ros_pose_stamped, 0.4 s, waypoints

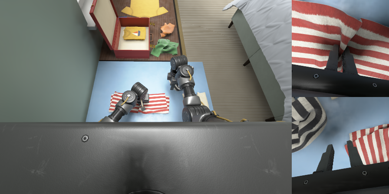R 516 -182 886, -17 0 -99, -98 9 17, 30. L 415 35 814, 0 0 -100, 1 100 0, 11. Base. Head 0 66. Camera 109 0 1618, 41 0 -91, 0 -100 0
right_pose: {position: {x: 0.5158, y: -0.1822, z: 0.8865}, orientation: {x: 0.672, y: -0.736, z: -0.058, w: 0.062}}
right_gripper: {position: 0.0296}
left_pose: {position: {x: 0.4148, y: 0.0346, z: 0.8140}, orientation: {x: 0.003, y: 1.000, z: 0.000, w: 0.002}}
left_gripper: {position: 0.0106}
base: {forward: 0.0000, left: 0.0000, turn_left: 0.000}
head: {pan: -0.002, tilt: 1.153}

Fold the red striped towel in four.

right_pose: {position: {x: 0.5163, y: -0.1819, z: 0.8864}, orientation: {x: 0.675, y: -0.732, z: -0.062, w: 0.067}}
left_pose: {position: {x: 0.4143, y: 0.0337, z: 0.8110}, orientation: {x: 0.003, y: 1.000, z: -0.001, w: 0.002}}
left_gripper: {position: 0.0076}
base: {forward: -0.0001, left: 0.0000, turn_left: 0.001}
